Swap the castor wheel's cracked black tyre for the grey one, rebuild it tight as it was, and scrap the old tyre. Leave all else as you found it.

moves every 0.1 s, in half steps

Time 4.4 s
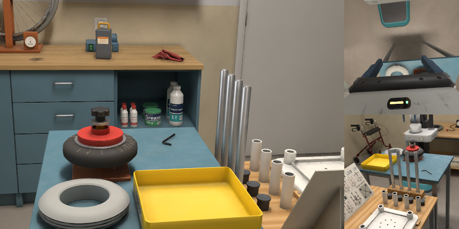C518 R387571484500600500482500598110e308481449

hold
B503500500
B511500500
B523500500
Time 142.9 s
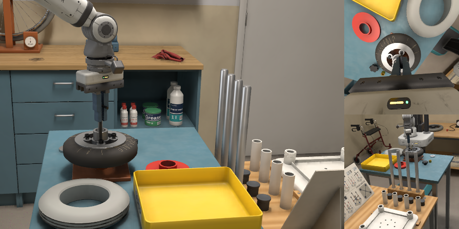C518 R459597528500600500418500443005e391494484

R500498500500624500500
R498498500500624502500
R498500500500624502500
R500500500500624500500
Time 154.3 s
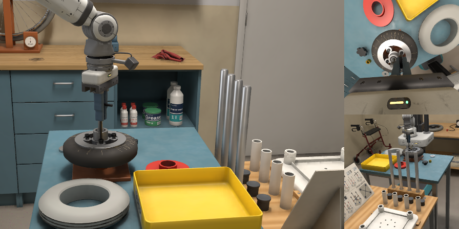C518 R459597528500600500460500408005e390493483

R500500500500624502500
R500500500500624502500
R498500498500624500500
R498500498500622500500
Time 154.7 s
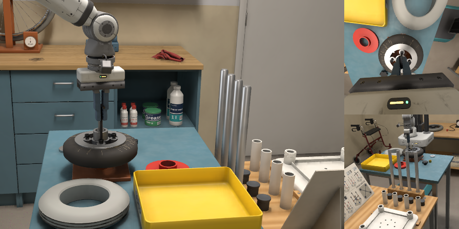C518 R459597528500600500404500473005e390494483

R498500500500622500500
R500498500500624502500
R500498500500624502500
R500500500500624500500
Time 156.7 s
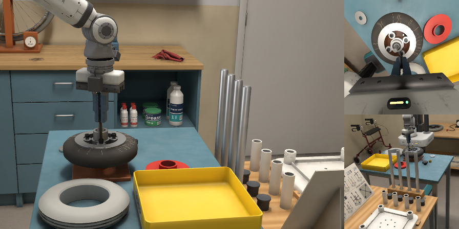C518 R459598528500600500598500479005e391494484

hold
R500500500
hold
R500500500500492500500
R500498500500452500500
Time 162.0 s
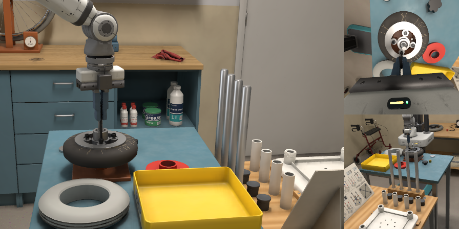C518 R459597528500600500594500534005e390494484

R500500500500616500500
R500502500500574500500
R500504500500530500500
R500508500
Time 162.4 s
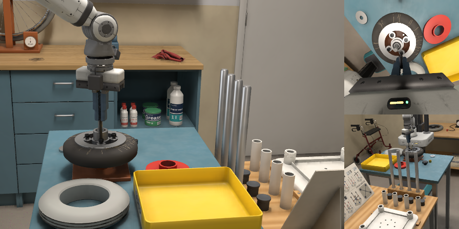C518 R459597528500600500598500479005e391494484

R500508500
R500506500
hold
hold
hold
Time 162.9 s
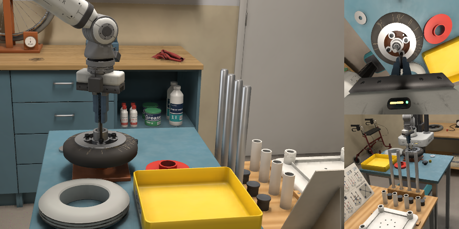C518 R459598528500600500598500479005e391494484

R500500500500454500500
R498500500500408500500
R498500498500384500500
R498500498500382500500
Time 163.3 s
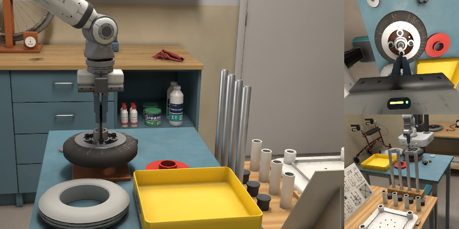C518 R459598528500600500595500530005e391494484

R500500498500382500500
R500500500500382500500
R500500500500382500500
R500500500500382500500
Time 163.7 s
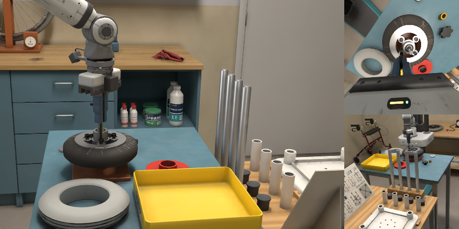C518 R459598528500600500541500591005e391494484

R500500500500382498500
R500500500500382498500
R500500500500382498500
R500500500500382500500
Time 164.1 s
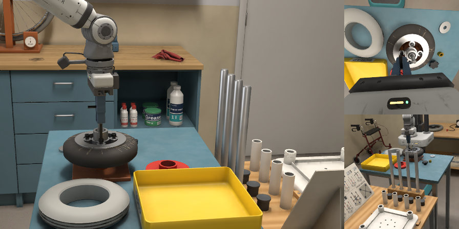C518 R459598528500600500459500591005e391494484

R500500500500382500500
R500500500500382500500
R500500500500382500500
R500500500500382500500
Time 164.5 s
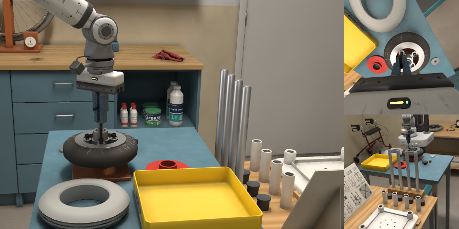C518 R459598528500600500405500531005e391494484

R500500500500382500500
R500500500500382500500
R500500500500382500500
R500500500500382500500
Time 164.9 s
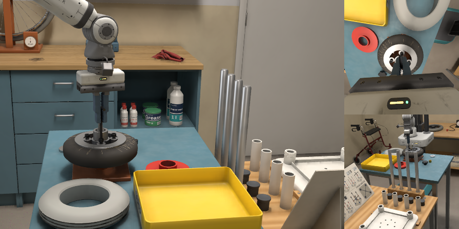C518 R459598528500600500414500450005e391494484

R500500500500382500500
R500498500500390500500
R500490500500430500500
R498482500500476500500
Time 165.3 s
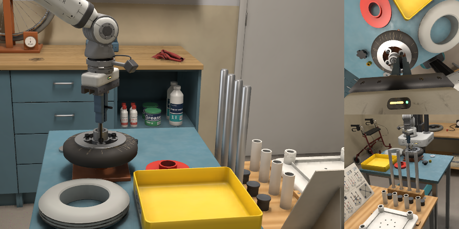C518 R459598528499600500467499405005e391494484

R494486498500520500500
R488494497500550500500
R480498495500580500500
R474498496500602500500
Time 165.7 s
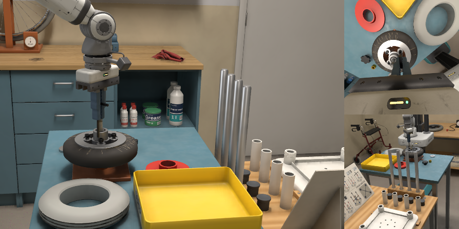C518 R457596527500600500440500420005e389492483

R469498494500612500500
R472498496500616500500
R476498504500616500500
R481500513500618502500
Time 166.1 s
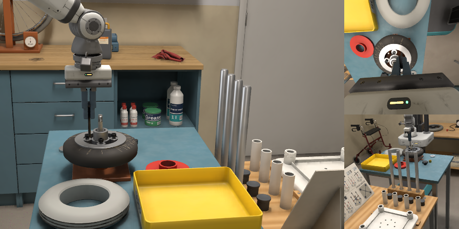C518 R451596527500600500401500488005e385490481

R488500521500618502500
R492500527500618500500
R492500529500616500500
R492500531500616500500
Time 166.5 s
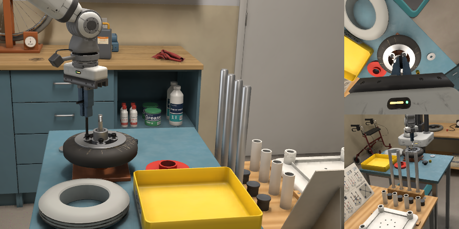C518 R449596532500600500425500566005e384491483

R494500531500618500500
R494498531502618500500
R494498529502618500500
R494498529502618502500
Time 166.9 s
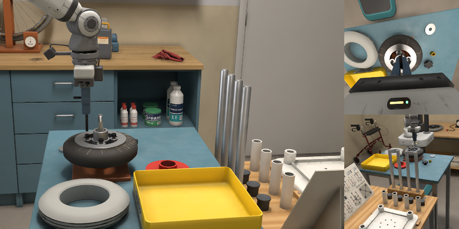C518 R448596538500600500498500600005e385492486

R496500528500618502500
R502500526500618502500
R509500519500618500500
R519500515500618500500
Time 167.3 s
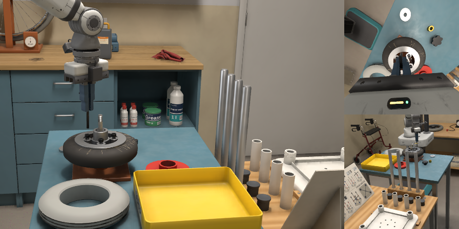C518 R448596543499600500566500575005e386494489

R525502508500618500500
R529500506500614500500
R526500504500604500500
R522500504500588500500
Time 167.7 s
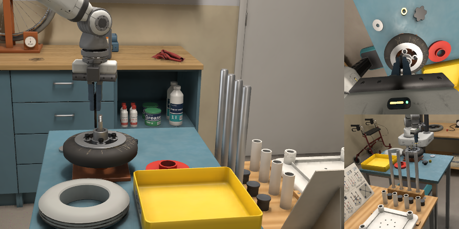C518 R454596545499600500600501495005e390496491

R514508503500558500500
R508512501500530498500
R502510500
R500502500500502500500
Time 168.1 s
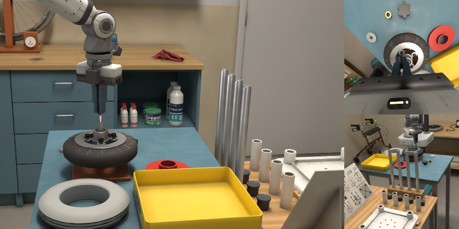C518 R456598545500600500594500467005e392497492

hold
hold
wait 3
R500502500
R500506500
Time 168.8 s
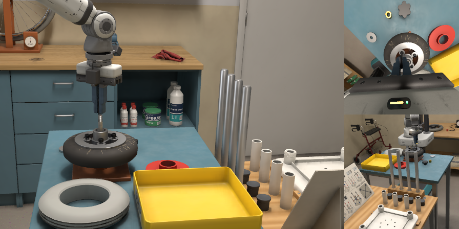C518 R456598545500600500595500467005e392497492

R500508500
R500508500
R500506500
hold
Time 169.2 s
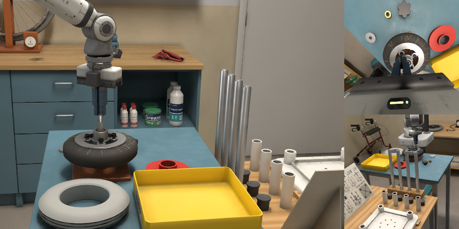C518 R456599545500600500595500467005e392498493

R500500500
hold
R498500500500494500500
R498498500500454500500
R498498500500410500500
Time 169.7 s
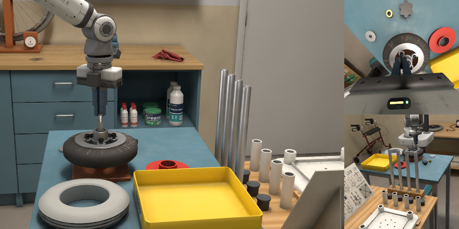C518 R456600545500600500598500479005e392498493

R500498500500386500500
R500498500500382500500
R500498500500380500500
R500498500500380500500
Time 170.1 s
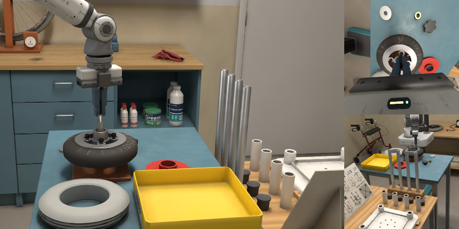C518 R456600545500600500582501558005e392498493

R500498500502380500500
R500498500502382500500
R500498500502382498500
R500498500500380498500
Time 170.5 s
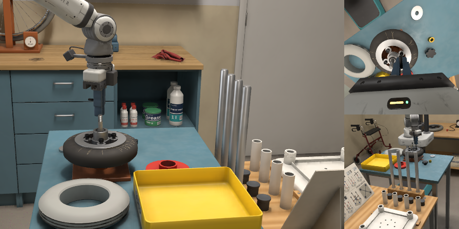C518 R456599545499600500511500599005e392498492

R500498500500380498500
R500498500500380500500
R500498500500380500500
R500498500500382500500
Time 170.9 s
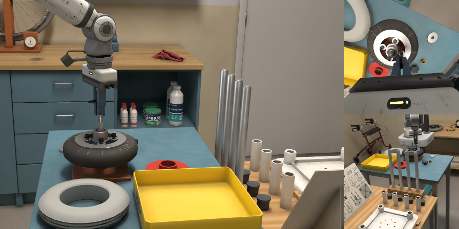C518 R456599545499600500432500574005e392498493

R500498500502382498500
R500498500502380500500
R500498500500380500500
R500498502500380500500
